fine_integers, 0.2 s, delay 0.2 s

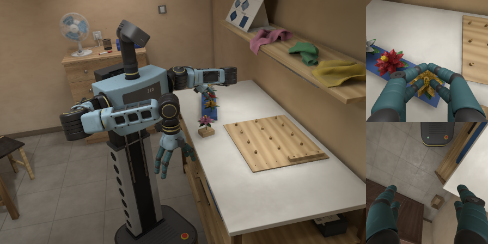R 503 -139 327, 0 0 -100, 0 100 0, 112, tips 19 -66 131, 19 66 131, -19 66 131, -19 -66 131. L -86 606 149, 20 61 -77, 95 -31 0, 0, tips 19 7 130, 19 -6 130, -19 -14 131, -19 13 131. Base. Camera 1199 -626 956, -69 53 -48, 64 76 -8
50339,-13908,32687,-5,-31391,20,11170,1858,-6584,13116,1857,6569,13122,-1857,6569,13122,-1857,-6569,13122,-8581,60605,14906,-21294,-15466,-7728,0,1856,749,13023,1857,-574,13023,-1857,-1375,13072,-1857,1277,13053,0,0,0

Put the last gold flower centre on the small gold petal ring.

50347,-13908,32686,0,-31395,13,11170,1858,-6583,13116,1857,6567,13123,-1857,6567,13123,-1857,-6567,13123,-8420,61559,14591,-21270,-15418,-7637,0,1856,614,12972,1857,-237,12901,-1857,-973,12959,-1857,921,12977,-9,-3,0
